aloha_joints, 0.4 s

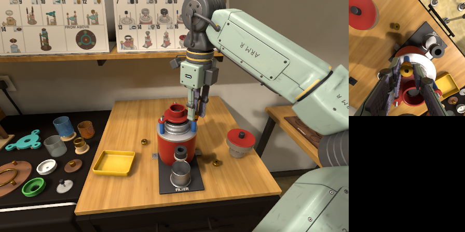R joints 64 112 -62 98 -62 112 -3, 648 -68 206, 0 0 -100, -75 66 0, 23. Torso joints 619. Base. Head -1 35. Camera 244 -1 476, 82 -2 -57, -2 -100 0
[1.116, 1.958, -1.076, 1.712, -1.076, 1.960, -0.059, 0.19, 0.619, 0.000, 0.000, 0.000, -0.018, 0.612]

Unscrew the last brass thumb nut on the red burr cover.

[1.108, 1.952, -1.069, 1.703, -1.082, 1.975, -0.776, 0.12, 0.618, 0.000, 0.000, 0.000, -0.020, 0.611]
